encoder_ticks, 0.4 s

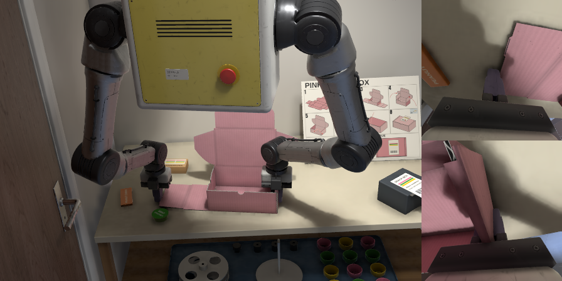R joints 12 20 -60 81 22 -71 49, 325 -110 32, 1 0 -100, 5 -100 0, 9. L joints -10 16 -12 83 13 -71 14, 301 291 16, 0 2 -100, 6 -100 -2, 0. Torso joints 651. Base. Camera -1072 -281 1028, 85 23 -48, 22 -97 -7
2188,2278,1368,2967,2294,1245,2607,9,1936,2229,1912,2993,2194,1244,2203,0,651,0,0,2048

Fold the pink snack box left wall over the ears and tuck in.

2187,2274,1367,2950,2297,1256,2602,8,1915,2249,1948,3053,2345,1221,2143,0,650,0,0,2048
